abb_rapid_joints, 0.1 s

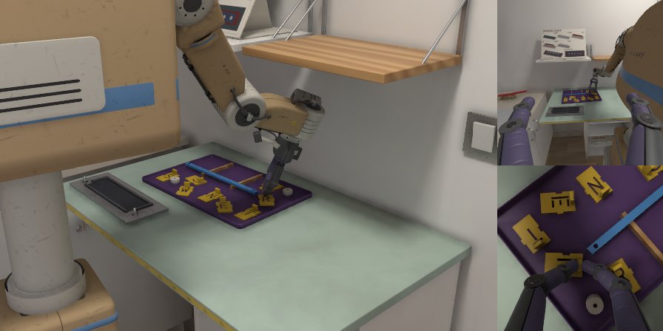R joints 20 27 92 50 -58 -101 0, 224 -585 32, 18 33 -93, 87 -49 0, 1, tips 0 -9 146, 0 8 146. L joints -13 52 39 131 -66 50 152, 249 231 445, 12 -99 -7, -99 -12 2, 126, tips 0 75 146, 0 -74 147. Torso joints 724. Base. Camera -865 125 614, 80 -48 -37, -52 -85 -1
T_ROB_R: MoveAbsJ [19.7,26.6,92.5,50.4,-58.3,-101.4,0.0], vmax, fine, tool0;
T_ROB_R: g_MoveTo 1.1;
T_ROB_R: Set_thumb [0.0,-9.4,145.6];
T_ROB_R: Set_index [0.0,8.3,146.4];
T_ROB_L: MoveAbsJ [-12.8,51.9,38.8,130.6,-65.7,50.1,151.9], vmax, fine, tool0;
T_ROB_L: g_MoveTo 126.1;
T_ROB_L: Set_thumb [0.0,74.6,146.0];
T_ROB_L: Set_index [0.0,-74.1,146.5];
Set_torso [724.4];
Set_base [0.0,0.0,0.0];

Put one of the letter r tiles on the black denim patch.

T_ROB_R: MoveAbsJ [23.2,25.0,95.5,55.1,-60.7,-107.0,1.1], vmax, fine, tool0;
T_ROB_R: g_MoveTo 0.3;
T_ROB_R: Set_thumb [0.0,-1.5,142.4];
T_ROB_R: Set_index [0.0,-4.2,140.6];
Set_base [0.1,0.1,0.0];
